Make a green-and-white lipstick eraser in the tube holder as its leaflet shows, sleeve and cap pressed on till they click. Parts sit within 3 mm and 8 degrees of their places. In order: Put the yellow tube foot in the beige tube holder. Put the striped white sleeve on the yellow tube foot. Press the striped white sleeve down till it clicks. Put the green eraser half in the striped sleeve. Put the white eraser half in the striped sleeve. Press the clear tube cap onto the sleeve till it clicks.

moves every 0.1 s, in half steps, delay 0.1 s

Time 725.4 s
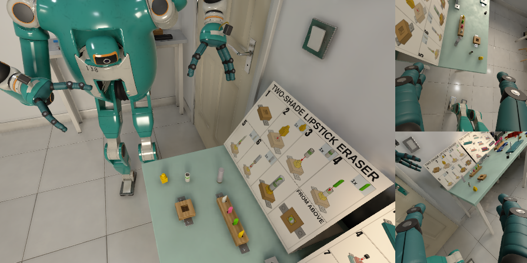C542 R408600383592533478465541416126t500425646i512574647m488574647e335633445 L514581406499582443411474463126t500575645i512426647m488426647e521499506

hold
B502501495
B506502481
B511503464
B516505449
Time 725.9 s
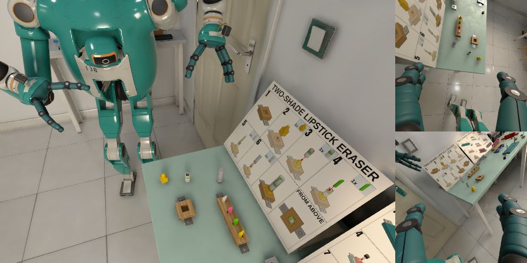C542 R403600382591533473461541418126t500425646i512574647m488574647e335633447 L510581399496582443409474468126t500575645i512426647m488426647e523499497

B519506440
B520506437
B518506440
B515505449
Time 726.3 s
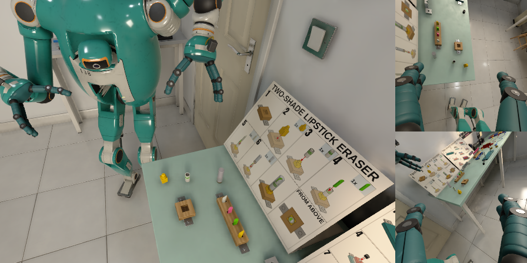C542 R388600375584533457446541426126t500425646i512574647m488574647e333633453 L496581372486582445405474486126t500575645i512426647m488426647e527499467

B511503463
B506502481
hold
hold
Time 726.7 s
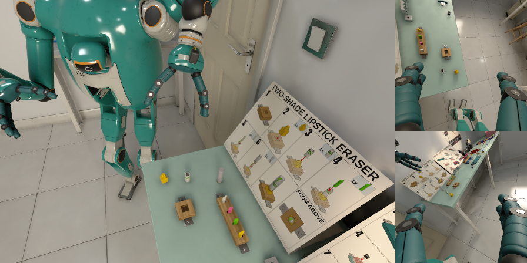C542 R382600374581533451441541430126t500425646i512574647m488574647e332633456 L490581363482582446404474493126t500575645i512426647m488426647e527499455

hold
hold
hold
hold
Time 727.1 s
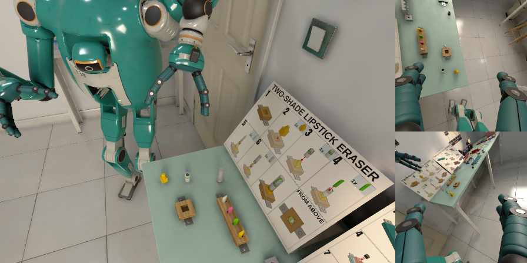C542 R382600374581533451441541430126t500425646i512574647m488574647e332633456 L490581364482582446404474492126t500575645i512426647m488426647e527499456

hold
L500508486501500497500t500495500i500505500m500505500e510508479
L498518470499498496500t500488500i500512500m500512500e520518455
L498524458500496493500t500488500i500512500m500512500e521522442
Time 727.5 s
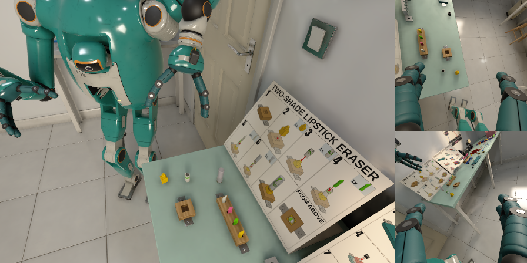C542 R382600374581533451441541430126t500425646i512574647m488574647e332633456 L490583360484583446403476492121t500570646i512431647m488431647e530501451

L497524453499498491500t500490500i500511500m500511500e519524436
L499526452499498491500t500493500i500511500m500511500e521534435
L499524452499496491500t500494500i500511500m500511500
L497528453500496493500t500495500i500511500m500511500
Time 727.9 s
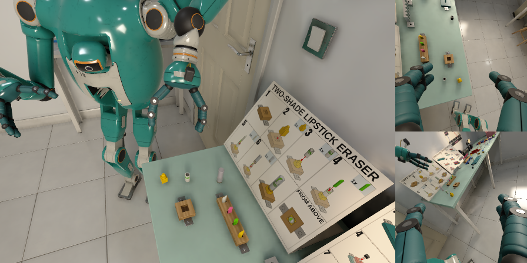C542 R382600374581533451441541430126t500425646i512574647m488574647e332633456 L489589350491583446402482490096t500559646i512446647m488446647e535509437

L499526452499498491500t500494500i500511500m500511500
L501526453499496491500t500493500i500511500m500511500
L504526453499494491500t500492500i500511500m500511500e540660438
L503530454499496491500t500491500i500512500m500512500e520646440
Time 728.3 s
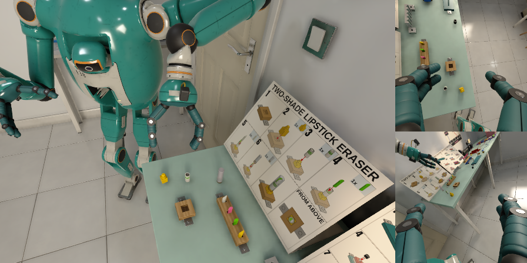C542 R382600374581533451441541430126t500425646i512574647m488574647e332633456 L490595339497584445401489488076t500551646i512458647m488458647e544537424

L495534457499496488500t500491500i500512500m500512500e495614440
L491538465498494487500t500491500i500512500m500512500
L486542473499494484500t500492500i500505500m500505500
L486554490501494484500t500489500i500506500m500506500
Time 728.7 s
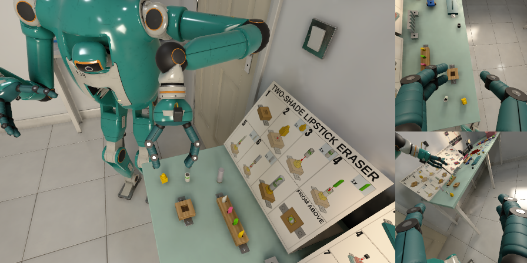C542 R382600374581533451441541430126t500425646i512574647m488574647e332633456 L488603331507583445401498484053t500541646i512471647m488471647e541558411

L485550506499496484500t500488500i500504500m500504500
L483546521499496484500t500488500e486528480
L481540532498496487500t500493498i500507498m500507498
L484534540499496488500t500496500i500501500m500501500
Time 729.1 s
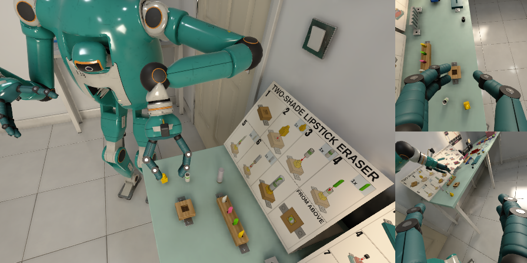C542 R382600374581533451441541430126t500425646i512574647m488574647e332633456 L485613335518581445402509481036t500528646i512475647m488475647e538565406

L486534543500496490500t500498500
L486530543500496490500
L485530545502496492500i500499500m500499500
L485530545502496492500
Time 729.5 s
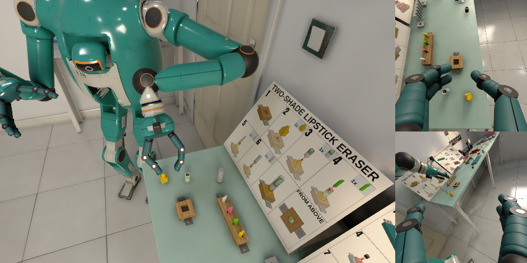C542 R382600374581533451441541430126t500425646i512574647m488574647e332633456 L482620345526580445404516478034t500526646i512475647m488475647e536571405

L485532545500498490500
L483532543500498490500
L484534540499496491500e481528486
L482538530500496493500e479520480
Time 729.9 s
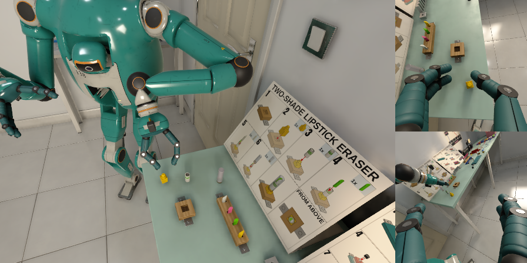C542 R382600374581533451441541430126t500425646i512574647m488574647e332633456 L478627354532577445406523476034t500526646i512475647m488475647e532578403

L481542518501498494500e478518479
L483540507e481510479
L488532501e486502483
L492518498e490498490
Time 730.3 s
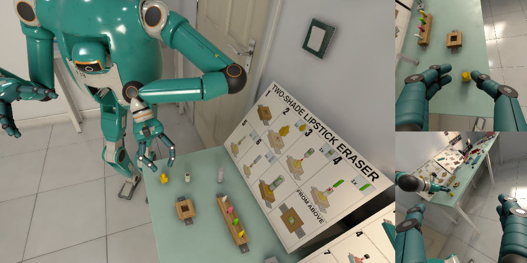C542 R382600374581533451441541430126t500425646i512574647m488574647e332634455 L475635357535576446406525475034t500526646i512475647m488475647e528581399

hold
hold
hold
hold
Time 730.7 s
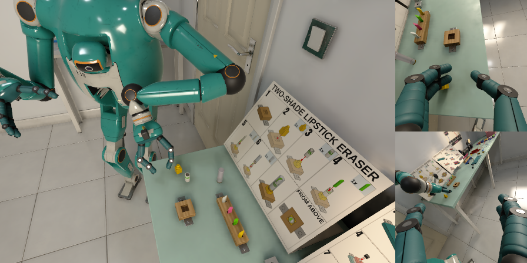C542 R382600374581533451441541430126t500425646i512574647m488574647e332633456 L475636357535577446406525476034t500526646i512475647m488475647e528581398

hold
hold
L511500509503500501500
L522500519507502503500
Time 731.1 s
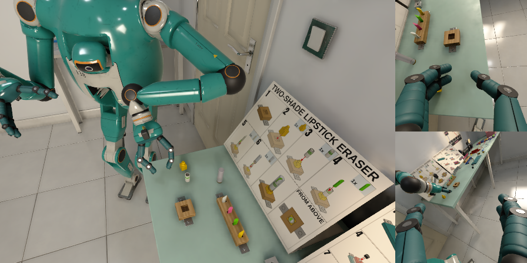C542 R382600374581533451441541430126t500425646i512574647m488574647e332633456 L475636357535577447406525476034t500526646i512475647m488475647e529580399

L534500528509504506500
L544500535513504508500
L545500537515504507500
L541498535512506506500
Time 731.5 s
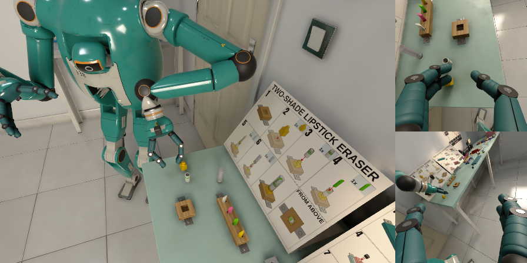C542 R382600374581532451441541430126t500425646i512574647m488574647e332633456 L484636365529583453405523480034t500526646i512475647m488475647e538570407

L531498527509504506500
L521500517508502504500
L510500508
hold
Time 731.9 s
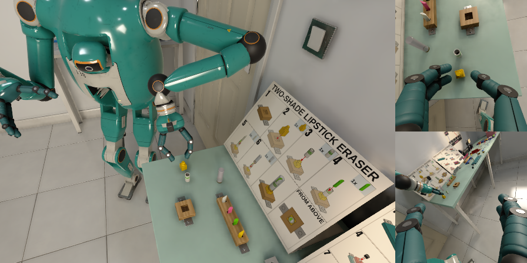C542 R382600374581533451441541430126t500425646i512574647m488574647e332633456 L489636369526586457403521484034t500526646i512475647m488475647e542561413

hold
L504508502
L507518503
L508526502
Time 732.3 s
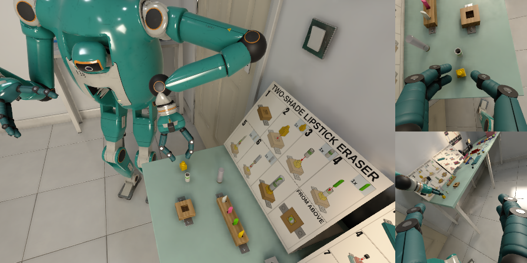C542 R382600374581533451441541430126t500425646i512574647m488574647e332633456 L490638369526587457404521484034t500526646i512475647m488475647e542562414

L509526499
L507528495
L504530492
L503526493
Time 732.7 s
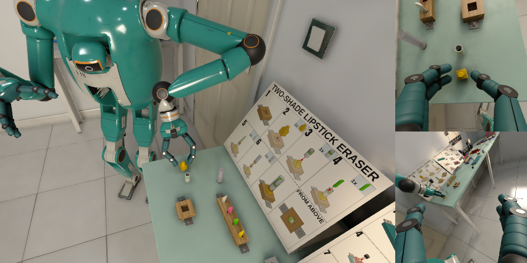C542 R382600374581533451441541430126t500425646i512574647m488574647e332633456 L491644368526587457404521484034t500526646i512475647m488475647e542565414

L504518495
hold
L500502500
hold
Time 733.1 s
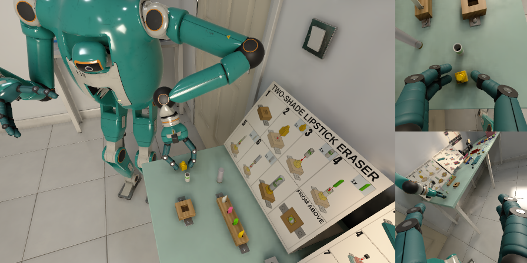C542 R382600374581533451441541430126t500425646i512574647m488574647e332633456 L492646368526586457404521484034t500526646i512475647m488475647e542567414

Lt500491500i500508500m500508500
Lt500497499i500501500m500501500
Lt500495498i500503499m500503499
Lt500494500i500505500m500505500
Lt500496500i500505500m500505500
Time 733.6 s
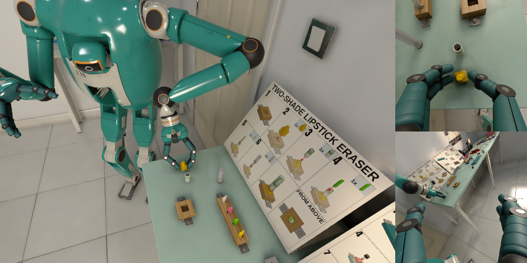C542 R382600374581533451441541430126t500425646i512574647m488574647e332633456 L492646368526586457403521484023t500520645i512479646m488479646e542567414

Lt500497501
hold
Lt500497499i500502499m500502499
Lt500496498i500502499m500503499
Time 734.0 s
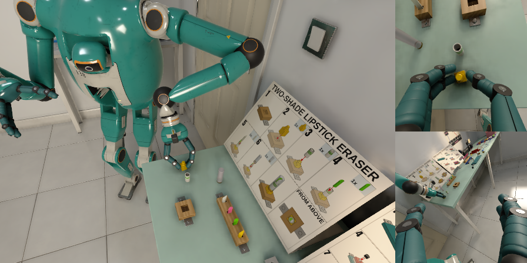C542 R382600374581533451441541430126t500425646i512574647m488574647e332633456 L491646368526586457403521484017t500517645i512483646m488483646e542567414

Li500502499
Lt500497499
Lt500498500
Lm500503499
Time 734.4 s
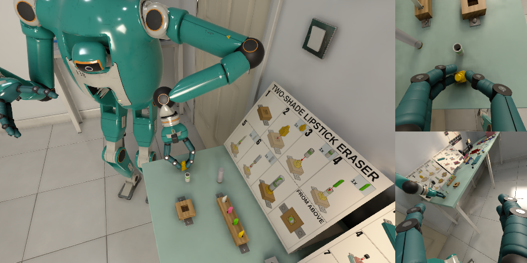C542 R382600374581533451441541430126t500425646i512574647m488574647e332633456 L492646368526586457404521484014t500515645i512485645m488483646e542567414

L501492497
L499476496
L500456490
L502438479500502500500
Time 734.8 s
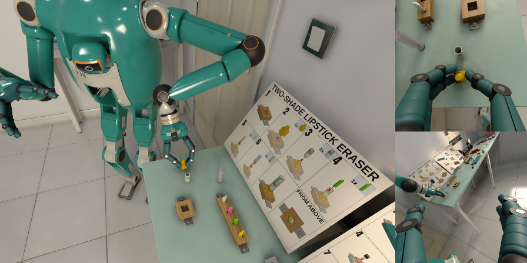C542 R382600374581533451441541430126t500425646i512574647m488574647e332633456 L492641367526586457404521484014t500515645i512485645m488483646e543563414

L503432462502504499500
L505440441503508498500
L509456421502510496500
L511476410501512497500
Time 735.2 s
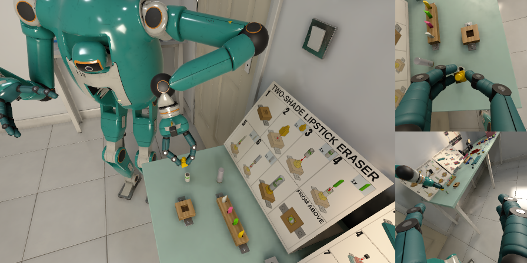C542 R382600374581533451441541430126t500425646i512574647m488574647e332633456 L493628354525587457403523489014t500515645i512485645m488483646e542555412

L510498408501514497500
L510514408501514497500e480522468
L510532420501510497500
L507544437501506497500
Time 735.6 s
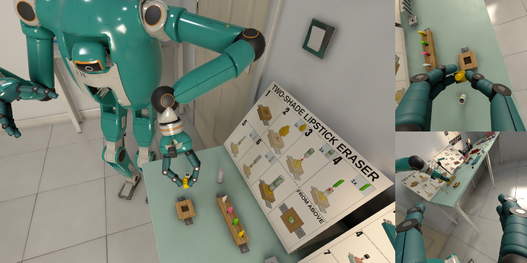C542 R382600374581533451441541430126t500425646i512574647m488574647e332633456 L495631335523587455403525499014t500515645i512485645m488483646e538560406

L505548458
L503536473
L502522489
L501510497
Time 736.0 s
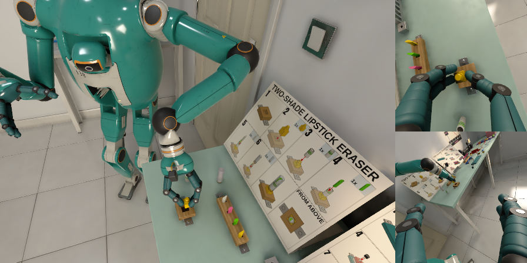C542 R382600374581533451441541430126t500425646i512574647m488574647e332633456 L496639328523587456403525500014t500515645i512485645m488483646e535566402

hold
hold
hold
L496502501498504501500
L494506502498506501500
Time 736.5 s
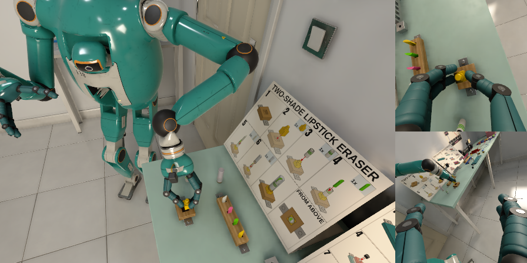C542 R382600374581533451441541430126t500425646i512574647m488574647e332633456 L495640328522586455403525501014t500515645i512485645m488483646e535567403

L496508501498504501500
L496510501499502503500
L496508501499502503500
L497508499
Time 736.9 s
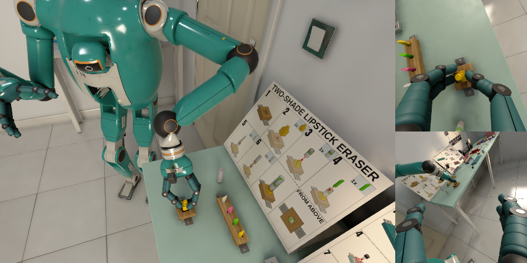C542 R382600374581533451441541430126t500425646i512574647m488574647e332633456 L494641328520586454403524503014t500515645i512485645m488483646e535567403

L500508500
L500510500
L500510500
L500512500
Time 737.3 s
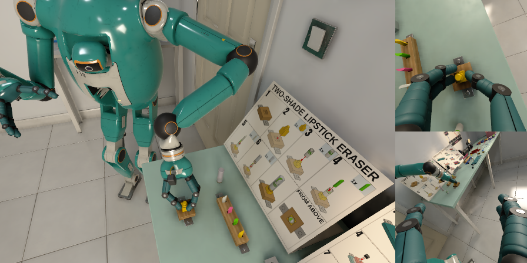C542 R382600374581533451441541430126t500425646i512574647m488574647e332633456 L494643328519586453403524503014t500515645i512485645m488483646e535569403

L500508500
hold
hold
Lt500499500m500502500
Lt500501500m500501500
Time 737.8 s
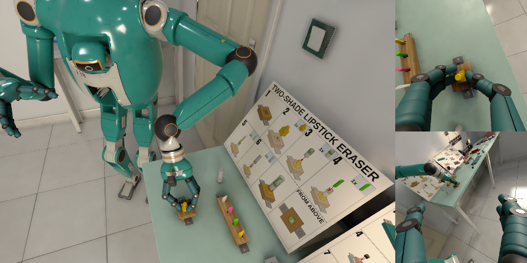C542 R382600374581533451441541430126t500425646i512574647m488574647e332633456 L494644328519586453403523503014t500515645i512485645m488483646e535569403

Lt500502500i500498500m500498500
Lt500503500i500497500m500497500
Lt500505500i500495500m500496499
Lt500510501i500492501m500493500
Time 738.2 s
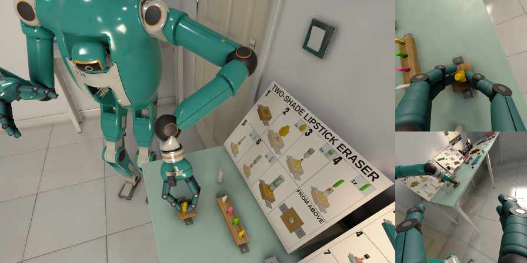C542 R382600374581533451441541430126t500425646i512574647m488574647e332633456 L494644328519586453403523503017t500516645i512483645m488481647e535569403

Lt500512501m500495500
Lt500512501
Lt500511501
Lt500510501i500498500
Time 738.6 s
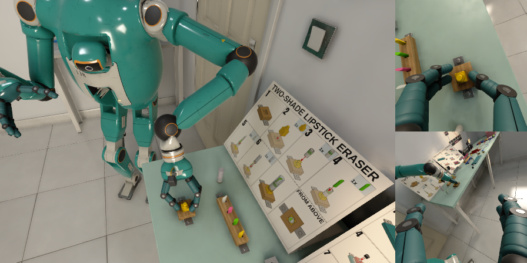C542 R382600374581533451441541430126t500425646i512574647m488574647e332633456 L494644328519586453403524503030t500524644i512476646m488476646e535569403

L497498502
L498484504t500499500
L497472507t500495500
L497466509
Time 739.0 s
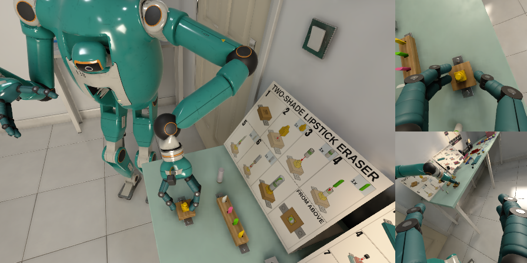C542 R382600374581533451441541430126t500425646i512574647m488574647e332633456 L494642329519586453403523503038t500531645i512475646m488475646e536567403

L497466509
L496474508
L499484506
hold
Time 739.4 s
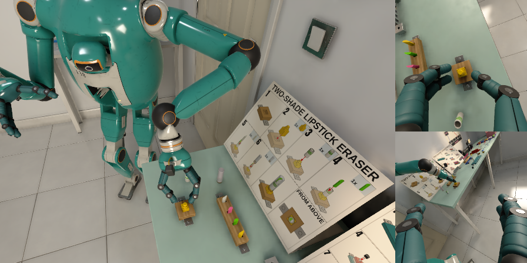C542 R382600374581533451441541430126t500425646i512574647m488574647e332633456 L493636331519586453403523503034t500527645i512475646m488475646e537564404

hold
hold
L499486503
L499476513497498499500
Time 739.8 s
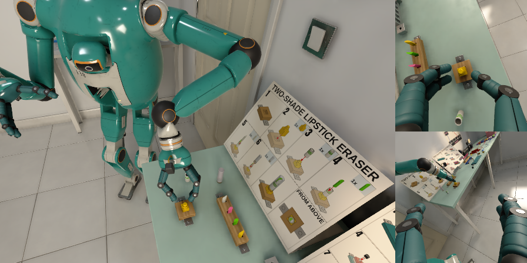C542 R382600374581533451441541430126t500425646i512574647m488574647e332633456 L493634331519586453403523503034t500527645i512475646m488475646e537563404

L500480539492492496500
L504494565488486494500
L504500580485482493500
L503504585485480493500
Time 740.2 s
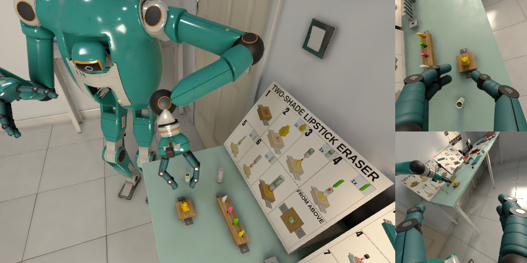C542 R382600374581533451441541430126t500425646i512574647m488574647e332633456 L494632344527581448404527492034t500526645i512475646m488475646e540561409

L503514578488484494500
L503524561492488496500
L503528539496492498500
L500524522
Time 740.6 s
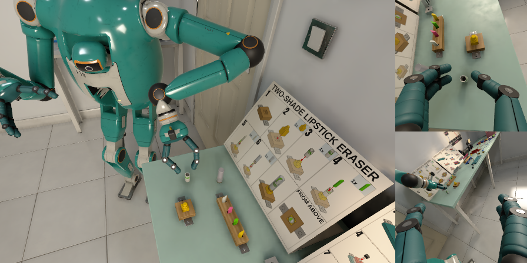C542 R382600374581533451441541430126t500425646i512574647m488574647e332633456 L494636357534577446406529481034t500526645i512475646m488475646e541566412

L500514510
hold
hold
hold
L499510496
